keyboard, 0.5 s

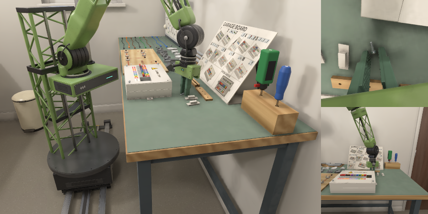R 103 379 878, -6 100 -3, -54 0 84, 17. Base. Camera 377, 0 45 90, 100 0 0

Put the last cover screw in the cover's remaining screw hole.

> f1 x16
